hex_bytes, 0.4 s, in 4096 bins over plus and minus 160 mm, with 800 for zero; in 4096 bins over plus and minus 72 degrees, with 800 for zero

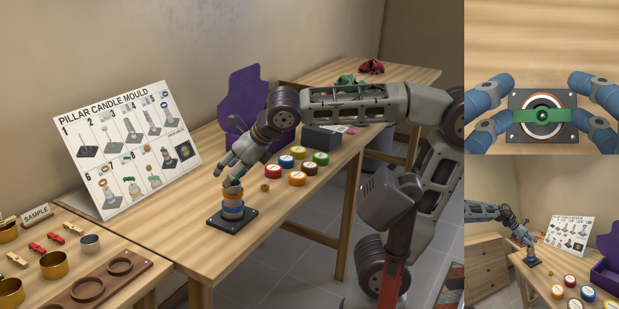R -6 554 1044, -48 81 33, 55 -1 83, 45, tips 19 -30 147, 18 30 147, -18 33 147, -18 -33 147. Base. Camera 695, 0 43 90, 100 0 0

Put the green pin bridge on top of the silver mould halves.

7C17FF85B800800800A468008008008008008008007D77F28008297FD800800800
